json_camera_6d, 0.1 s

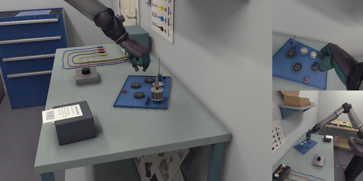R 18 -87 1032, 8 84 54, 96 7 -25, 5, tips 15 32 124, 16 61 125, 6 44 74, -10 40 66, -21 39 60. Base. Camera 469, -4 -91 -42
{"arm": {"position": [0.018, -0.087, 1.032], "rotation": [0.250, -0.544, 0.801, 0.965, 0.068, -0.254], "gripper": 0.005, "thumb": [0.015, 0.032, 0.124], "index": [0.016, 0.061, 0.125], "middle": [0.006, 0.044, 0.074], "ring": [-0.010, 0.040, 0.066], "little": [-0.021, 0.039, 0.060]}, "base": [0.000, 0.000, 0.000]}

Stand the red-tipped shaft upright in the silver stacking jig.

{"arm": {"position": [0.059, -0.105, 1.079], "rotation": [0.350, -0.553, 0.756, 0.931, 0.115, -0.347], "gripper": 0.009, "thumb": [0.015, 0.030, 0.124], "index": [0.015, 0.064, 0.125], "middle": [0.006, 0.044, 0.074], "ring": [-0.010, 0.041, 0.066], "little": [-0.021, 0.039, 0.060]}, "base": [0.000, 0.000, 0.000]}
